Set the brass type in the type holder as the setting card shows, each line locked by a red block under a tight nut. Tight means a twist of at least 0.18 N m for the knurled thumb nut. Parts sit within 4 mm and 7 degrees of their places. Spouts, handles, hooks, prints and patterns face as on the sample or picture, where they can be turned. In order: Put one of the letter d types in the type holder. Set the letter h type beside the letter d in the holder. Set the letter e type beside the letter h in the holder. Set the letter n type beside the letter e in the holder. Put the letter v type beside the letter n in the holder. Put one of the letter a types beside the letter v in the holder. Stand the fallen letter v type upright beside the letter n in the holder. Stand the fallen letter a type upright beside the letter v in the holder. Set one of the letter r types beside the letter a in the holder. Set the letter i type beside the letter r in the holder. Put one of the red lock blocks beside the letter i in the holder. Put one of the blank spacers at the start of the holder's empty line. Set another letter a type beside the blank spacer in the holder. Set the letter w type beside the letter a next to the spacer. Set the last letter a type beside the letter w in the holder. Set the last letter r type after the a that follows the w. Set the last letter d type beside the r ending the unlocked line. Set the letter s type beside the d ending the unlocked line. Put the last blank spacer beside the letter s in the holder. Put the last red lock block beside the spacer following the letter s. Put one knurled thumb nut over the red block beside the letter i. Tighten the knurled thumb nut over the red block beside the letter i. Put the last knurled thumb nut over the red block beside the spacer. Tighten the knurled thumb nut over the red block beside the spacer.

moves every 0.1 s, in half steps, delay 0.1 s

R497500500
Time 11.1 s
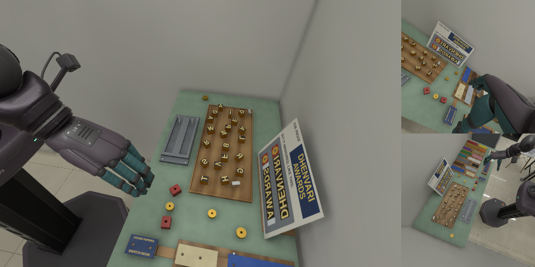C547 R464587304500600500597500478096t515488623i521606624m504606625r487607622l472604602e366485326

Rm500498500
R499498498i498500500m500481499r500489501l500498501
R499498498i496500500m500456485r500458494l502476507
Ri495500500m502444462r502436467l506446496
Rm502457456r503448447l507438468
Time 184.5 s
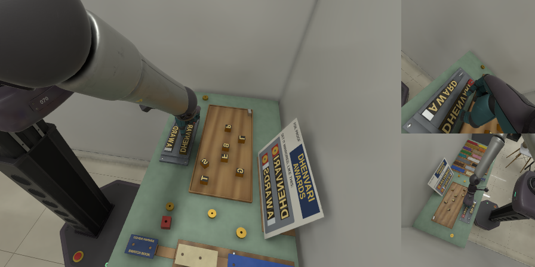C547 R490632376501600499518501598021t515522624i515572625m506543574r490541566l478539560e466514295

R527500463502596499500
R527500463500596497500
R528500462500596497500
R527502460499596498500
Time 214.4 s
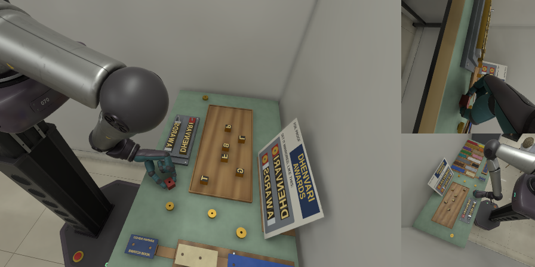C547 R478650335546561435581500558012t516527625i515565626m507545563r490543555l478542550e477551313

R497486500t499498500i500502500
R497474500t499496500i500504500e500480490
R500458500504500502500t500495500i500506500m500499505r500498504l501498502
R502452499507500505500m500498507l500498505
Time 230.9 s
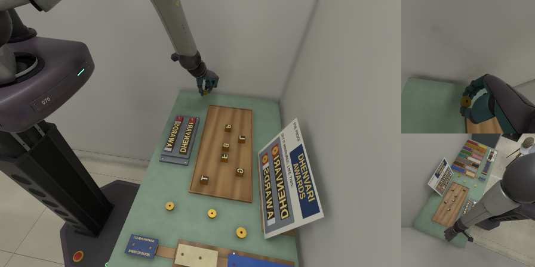C547 R508638440500600500561500579020t515530625i524564626m506564626r490540559l479539554e471505391

R457470378501472502500
R455472374500468500500
R455478374500468500500r499501498l500501498
R456484379500470500500e522482371
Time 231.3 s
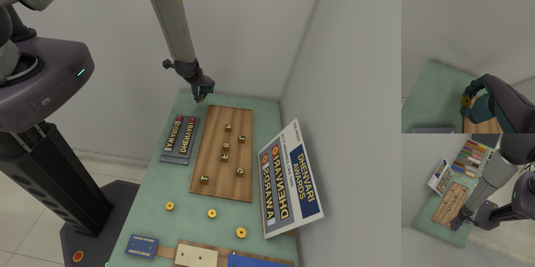C547 R501634420500600500547500588020t515530625i524564626m506564626r490541557l479541552e477499370

R463492394501476502500
R468502413501482502500r500502499l500501500
R478514441500488500500
R485520466500492500500
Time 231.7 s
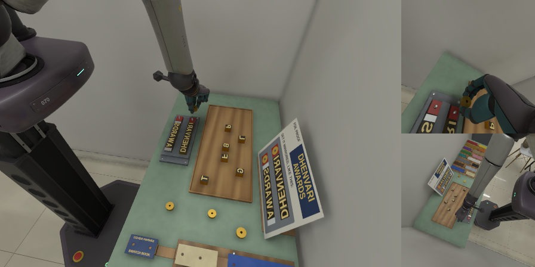C547 R496634405500600500536500593020t515530625i524564626m506564626r490543556l478542551e479498354

R491518486
hold
hold
hold
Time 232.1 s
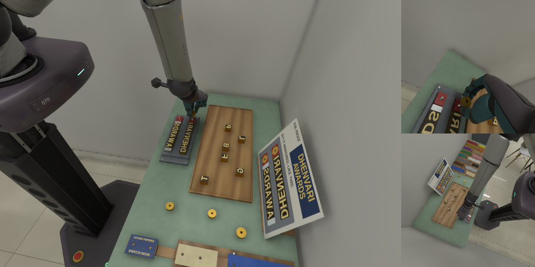C547 R496636403500600500535500594020t515530625i524564626m506564626r490543556l478542551e480500353

hold
R497500497
R497504497499500498500
R496510495
R497512497
R497514497499500498500
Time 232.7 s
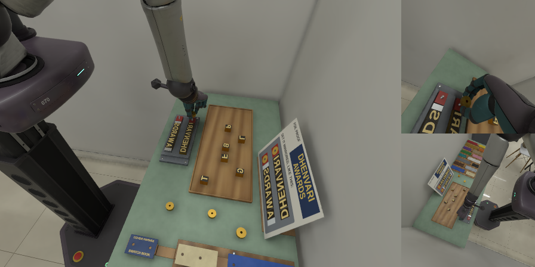C547 R495638403500600500535500594020t515530625i524564626m506564626r490543556l478542551e481501354

R497512497
R496514498
R497514500
R497512500
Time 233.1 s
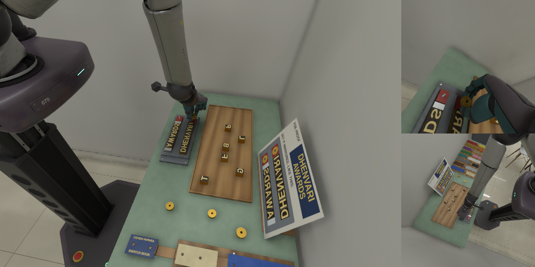C547 R495640402501600499535500594020t515530625i524564626m506564626r490543556l478542551e481503356

R499508498
hold
hold
R497500500500524500500t500511497i499495498m500494498
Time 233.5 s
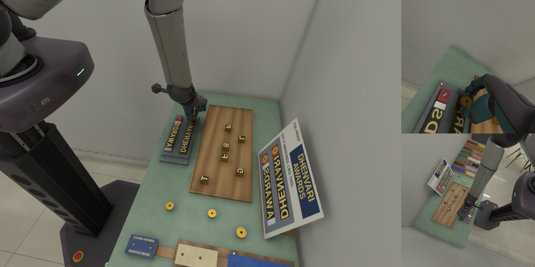C547 R495641403501600499535500594020t515529625i524564626m506564625r490543556l478542551e482504356

R497500500500550500500t500515496i499493498m500493498e484488582
R496500501500580500500t500515495e469486630
R497500500499598498500t502516495m499492497
R499498498499610498500
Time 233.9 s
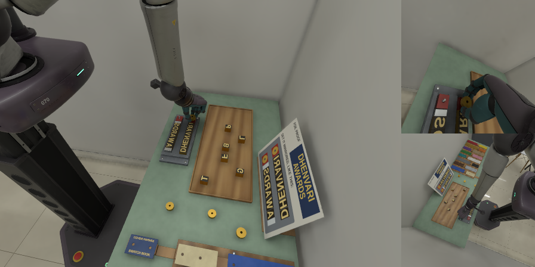C547 R495641403499600500565501576019t513530624i524562625m506564626r490543556l478542551e478502372

R499498498497616500500
R499498498497616500500t504516495
R499498498499612498500
R499498498499608498500
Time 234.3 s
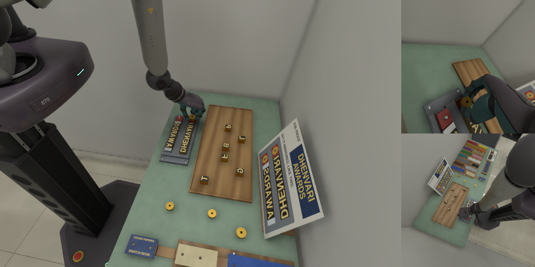C547 R495641403499600499598501522019t515529624i524563625m506564625r490543556l478542551e468502393

R497498500499602498500
R498498501499598498500e443506572
R498498501500598497500e494510512
R498498501500608500500e538516464
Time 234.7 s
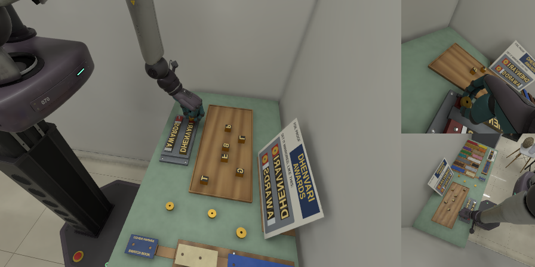C547 R495641403500600499594500466018t514529624i524562625m506563625r490543556l478542551e459502405

R497500500498618501500
R497498500500626503500
R497498500500628503500
R497498500501630502500
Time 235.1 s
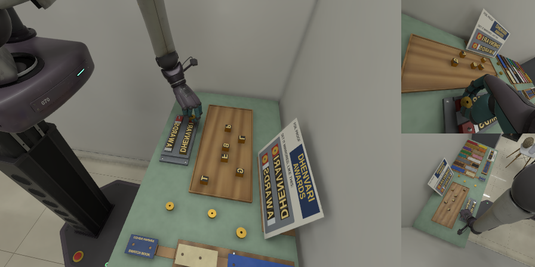C547 R496641403500600500552500415018t514530624i524562625m506564625r490543556l478542551e467507398

R498498501501624502500
R498498501501608502500
R498498501501586502500t502509498i499497499m500495498
R499498498500556500500t500501500i500499500m500499500
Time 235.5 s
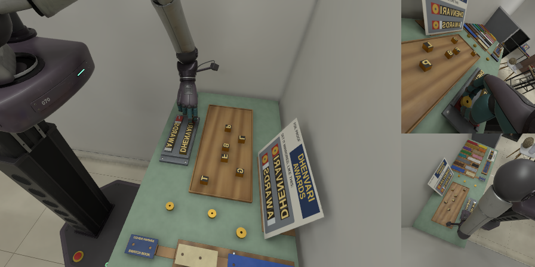C547 R496641403499600500492500400019t515530624i524563625m506565626r490543556l478542551e474514391

R497498497499532498500t500498500i500501500m500501500
R497498497499510498500t499496500i500503500m500503500
R497498497500490500500t500494500i500505500m500505500r500499501l500499501e495496509
R497498497500462500500i500506500m500504499r500499502l500500503e485484520
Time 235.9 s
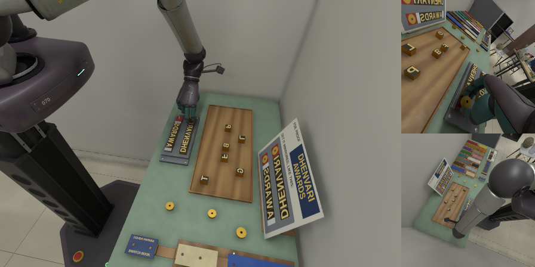C547 R496641403500600500480500402026t514527624i524567625m506568626r490543556l478542551e475516390

R497498497500432500500i500503500r500498506l500499504
R497498497500402500500t500499500r500499504l501498506
R499498498500380500500r500498507
R499498498500368500500l500499502e451450545
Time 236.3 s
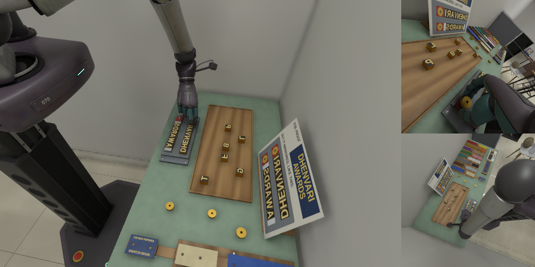C547 R496641403500600500527500404032t515523624i524570626m506570625r490541562l478540557e471510395

R497498500500368500500r500499504l500500502
R496498501500378500500r500500502
R496498501500388500500e451470545
R494498499500396500500
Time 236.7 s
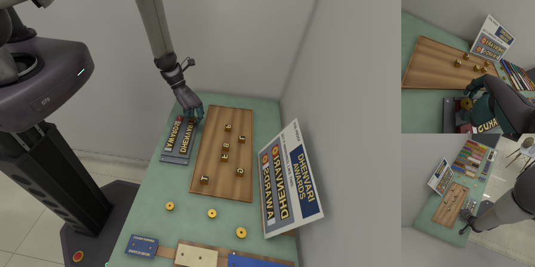C547 R496641403500600499583500444032t515523624i524570626m506570625r490540566l478540559e463503402

R493498498500400500500l501499501e504488489
R492500496501402502500e553496429
R495500497501394502500e594502362
R497500500503384500500e613510303
